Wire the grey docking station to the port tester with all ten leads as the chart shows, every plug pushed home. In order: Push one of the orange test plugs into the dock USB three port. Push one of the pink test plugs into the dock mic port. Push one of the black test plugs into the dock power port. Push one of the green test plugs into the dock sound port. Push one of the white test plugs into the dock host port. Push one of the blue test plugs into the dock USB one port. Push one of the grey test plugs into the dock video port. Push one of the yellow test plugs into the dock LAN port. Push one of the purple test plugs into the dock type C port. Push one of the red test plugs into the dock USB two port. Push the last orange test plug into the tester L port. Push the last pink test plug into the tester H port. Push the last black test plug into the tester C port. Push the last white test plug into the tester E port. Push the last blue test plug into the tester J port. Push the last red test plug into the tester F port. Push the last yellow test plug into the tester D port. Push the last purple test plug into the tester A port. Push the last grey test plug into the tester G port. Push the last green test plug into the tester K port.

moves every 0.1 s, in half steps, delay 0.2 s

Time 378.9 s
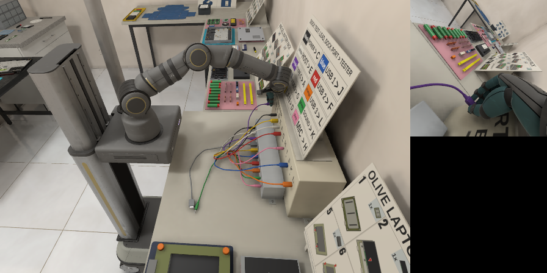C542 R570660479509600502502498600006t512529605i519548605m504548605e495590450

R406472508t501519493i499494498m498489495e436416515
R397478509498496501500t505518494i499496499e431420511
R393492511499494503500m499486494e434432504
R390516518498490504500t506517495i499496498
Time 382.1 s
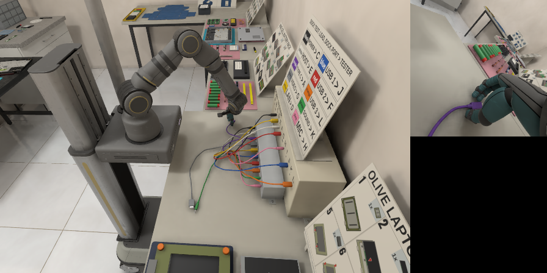C542 R528691487505600500488500599026t513519604i520556605m506558605e487580457

hold
Ri500502501
Rt500505499i500498500m500497499
R500498500t500510498i500495499m500495499
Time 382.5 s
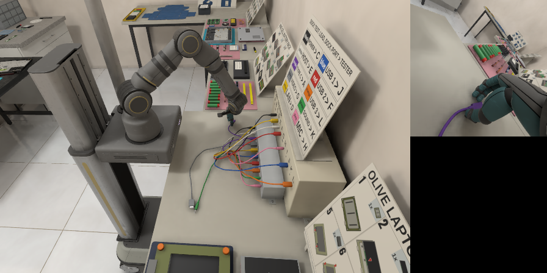C542 R528691487505600500488500599025t513520605i520557605m506557605e487580457

R500478500t500508498
R501456497t500498500i500501500m500502500
R501438497t500494501m500503501
R501438497t500495501
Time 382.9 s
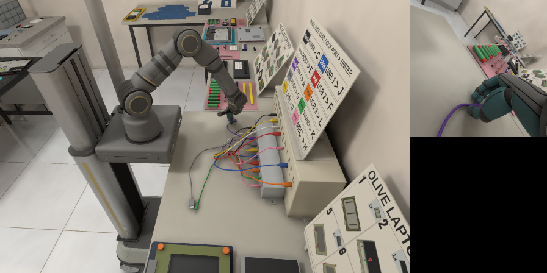C542 R528689487505600500488500599014t513527603i520553605m506554605e486580457

R499456498
hold
hold
hold
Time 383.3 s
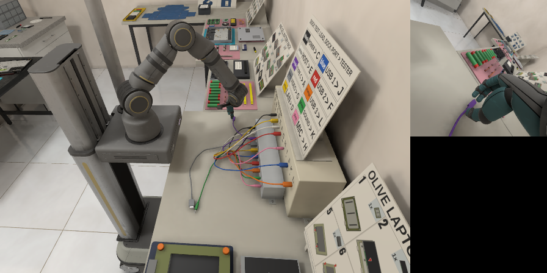C542 R528680487505600500488500599022t513522604i520557605m506557605e482574456

hold
hold
hold
hold
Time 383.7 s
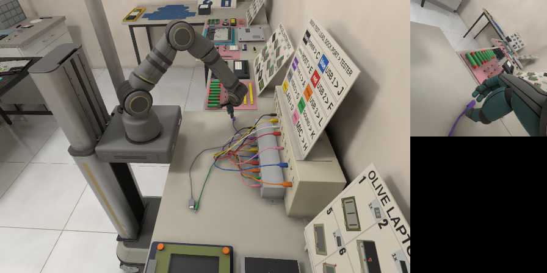C542 R528680487505600500488500599022t513522604i520557605m506557605e481573456

R503500501500484500500t500501500i500499500m500498500
R505500504500468500500t500503500
R507500507500456500500t501508498i500497499m500496498e517528515
R507500507501454502500t500501500i500499500m499500500e518530517
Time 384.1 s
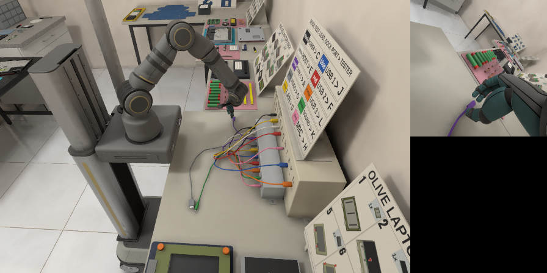C542 R528680487505600501484500599021t513522604i520556605m506556606e482573456

R506500506501454502500m500501500
R506500506500454500500
R506500506500454500500
R506500506500452500500
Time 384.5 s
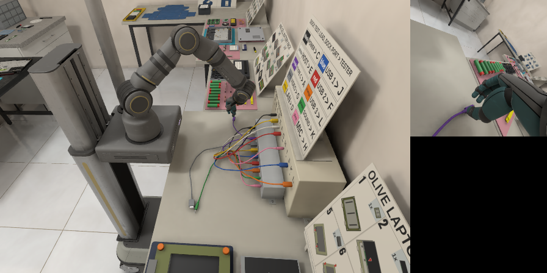C542 R529680489504600502458500591018t513525604i520555605m505555605e485578458

R506498506500452500500
R506500506500452500500
R505500508500454500500
R505500508500454500500
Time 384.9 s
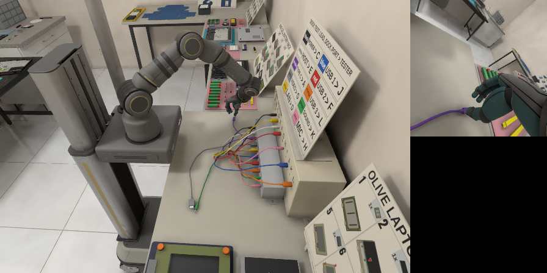C542 R530680490504600503434500575019t513524604i520555605m506555605e488583460

R507500507500454500500
R506500506500454500500
R506500506500454500500
R504500507501454502500e507540519
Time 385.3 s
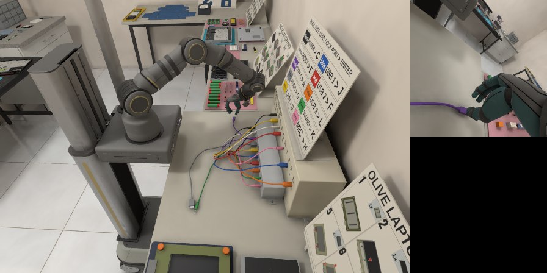C542 R531680491503600504416500554019t513524604i520555605m506555605e490589462

R504500507500452500500
R504500507500456500500
R505498504500468500500
R503498501
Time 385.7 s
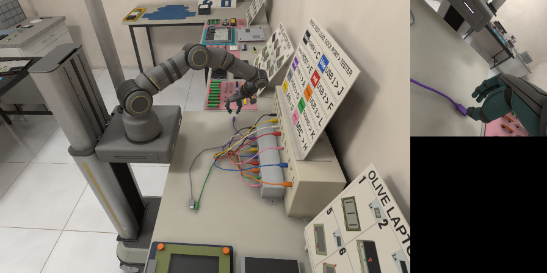C542 R532681493501600505404500528019t513524604i520555605m506555605e492596464

hold
hold
R499522498502508499500
R496544498502514499500
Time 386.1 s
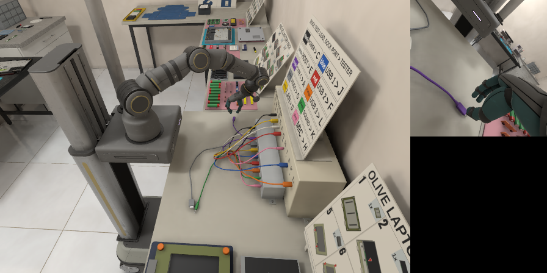C542 R532680493500600505402499518019t513524604i520555605m506555605e492599466

R496560498
R496558498500508500500
R497540499
R499520498
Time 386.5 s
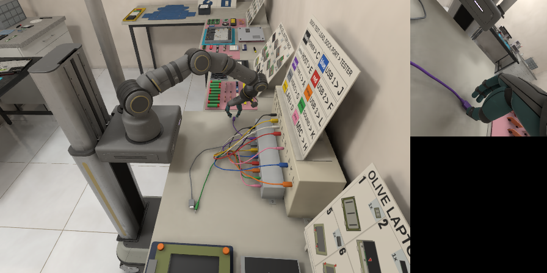C542 R532689493501600505403500524019t513524604i520555605m506555605e494603465

hold
Rt500502500i500498500m500497500
Rt500505500i500496500m500495500
Ri500495500
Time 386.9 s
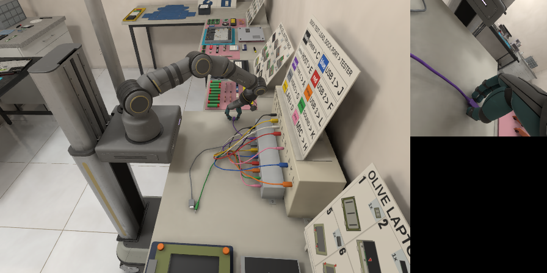C542 R531691493501600505403500525019t513524604i520555605m506555605e494604465

Rt500505500i500495500m500495500
Rt500505500i500495500m500495500
Rt500501500i500495500m499500500
hold
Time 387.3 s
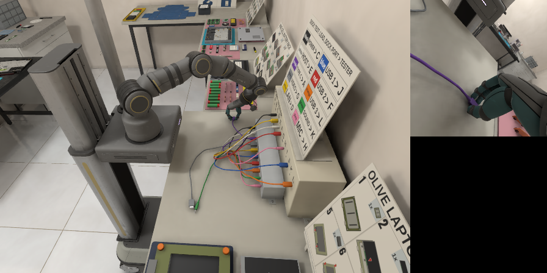C542 R531691493501600505403500525011t513527605i520551606m506550606e494604465

Rt501509497i499496498m499495498
Rt502518493i498493497m500491496
Rt503524490i498490496m500488495
Ri498490496
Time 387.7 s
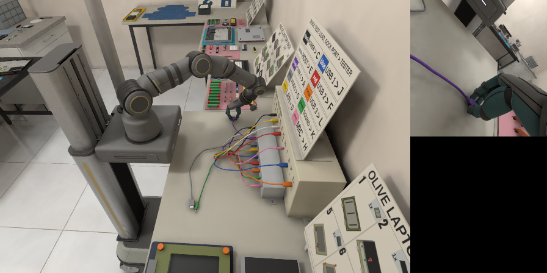C542 R531691493501600505403500525009t513528605i520549605m505549605e494604465

Rt502521491
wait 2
R501478497500508500500
R501454497500518500500
R504430495502526499500
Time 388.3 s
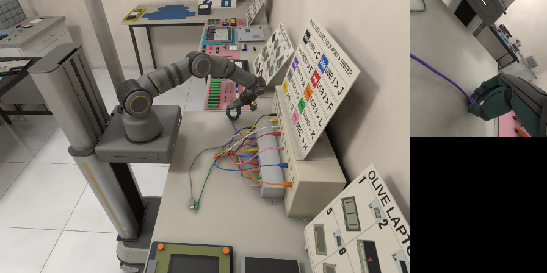C542 R531691493501600505403500525007t513529604i520549605m506549605e494604465

R506426491500528500500e481438489
R508436490500534500500e485448491
R510452489500538500500
R511462491500542500500
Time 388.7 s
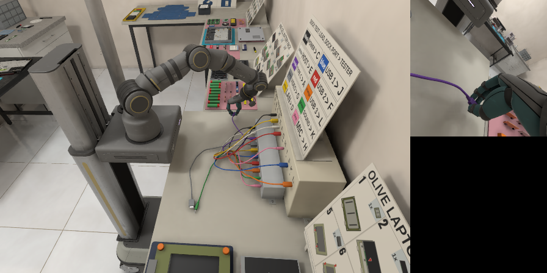C542 R532682493502600505407500537007t513529604i520549605m506549606e492596464

R511468488500542500500
R513468487500542500500
R514468484501542502500
R516466485500544500500
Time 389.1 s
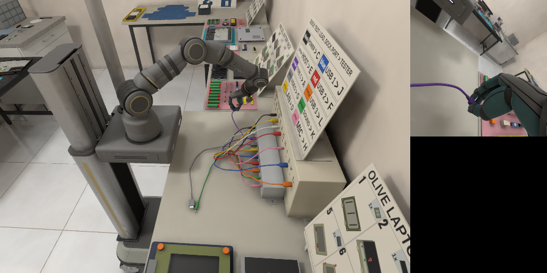C542 R534675492503600504418500557007t513529604i520549605m506549606e490588461

R516466485500544500500
R516468485500544500500
R518470484500542500500
R521472484500542500500
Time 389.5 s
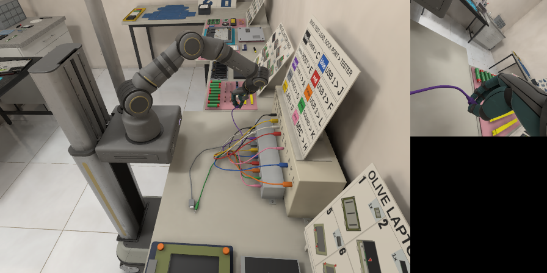C542 R536669489504600503436500577007t513529604i520549605m506549606e488582458

R524474485500542500500
R528474484500542500500t503521492m498488494
R536474482502542499500e491486494
R545474478500542500500
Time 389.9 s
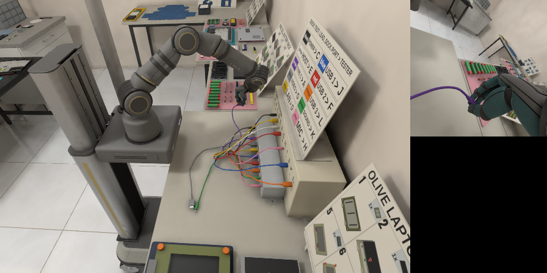C542 R540664487505600502457500590007t513529604i520549605m506549606e485577455

R553478475500542500500
R559482477500544500500t502522491m501490495
R560488476502542499500
R560490478502538499500
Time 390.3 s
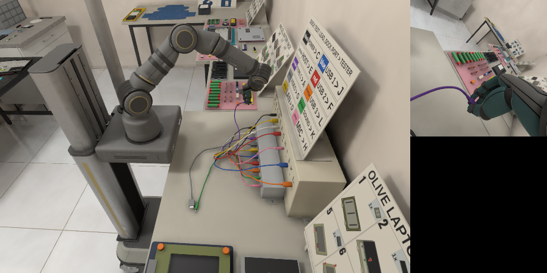C542 R547660484505600501481500598007t514529605i520549605m504548605e484575454

R559496481500530500500
R562502486500518500500
R562508489
R545508493
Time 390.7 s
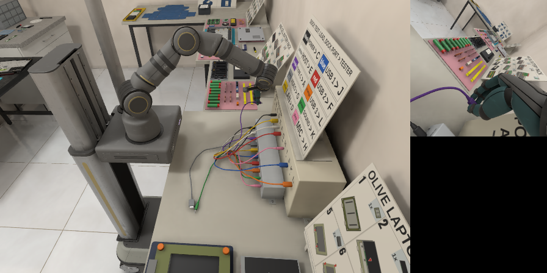C542 R559658480505600500506500600007t514529605i520549605m506548605e488579453

hold
hold
hold
hold
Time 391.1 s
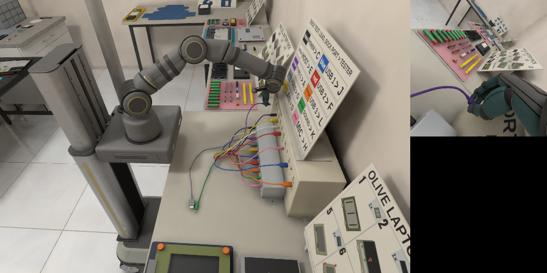C542 R566660479504600500508500600007t514529605i520549605m506548605e492584452

R502500499502492496500
R503500498502482492500
R505500497504474491500
R507500496504472491500
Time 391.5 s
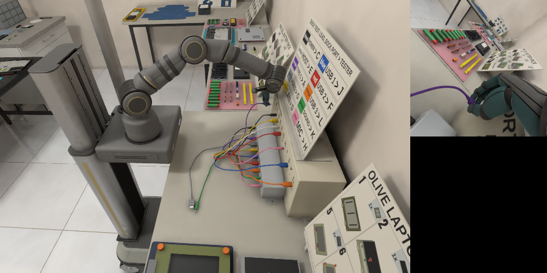C542 R566660479505600500507500600007t514529605i520549605m506548605e492584452

R505500497503480493500
hold
hold
hold
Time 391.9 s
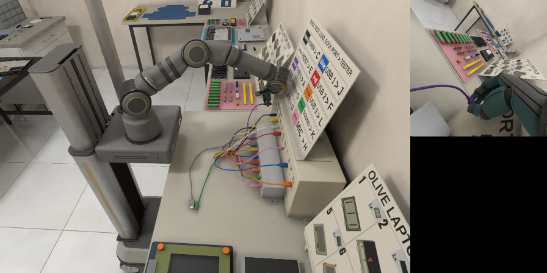C542 R567660479510599503492498600007t514529605i520549605m506548605e494587450

hold
R500498500498500501500
R504498500
R511500498
R512500497
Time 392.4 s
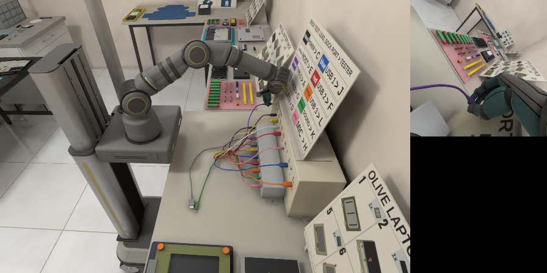C542 R567660479511599503491498600007t514529605i520549605m506548605e494587450

R511500495
R507498493
R504498491500504500500t501522491i499491497
R503498493501508497500
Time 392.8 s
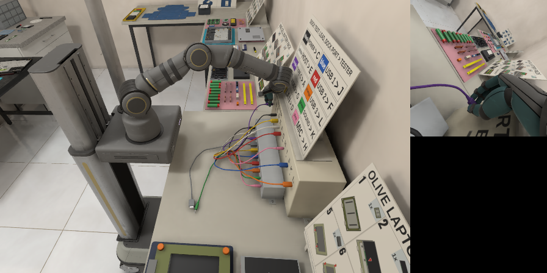C542 R569660478510599502490499600007t514529605i520549605m506548605e495590449

R504500500501510497500
R505500504501510497500i498492497m498488494
R507502503500510500500e496500512
R506500501500508500500
